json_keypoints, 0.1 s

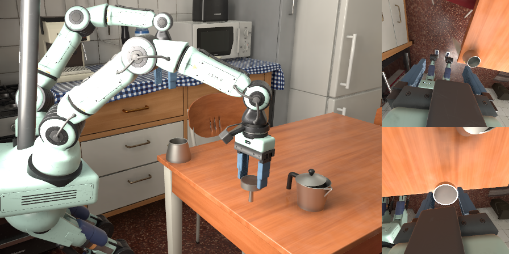R 296 -562 850, 0 0 -100, 6 -100 0, 59. L 363 -3 996, 0 0 -100, 0 -100 0, 94. Camera -313 -1179 1291, 53 78 -33, 83 -56 0
{"right": {"points": [296.7, -562.7, 970.4, 293.8, -523.2, 850.5, 298.6, -601.5, 850.3]}, "left": {"points": [363.4, -3.0, 1115.7, 363.4, -60.0, 995.8, 363.3, 54.0, 995.7]}}

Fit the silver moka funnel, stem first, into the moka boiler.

{"right": {"points": [298.3, -519.2, 1005.4, 295.0, -484.5, 885.5, 303.4, -552.7, 885.3]}, "left": {"points": [363.3, -2.8, 1115.8, 363.3, -59.9, 995.8, 363.2, 54.1, 995.7]}}
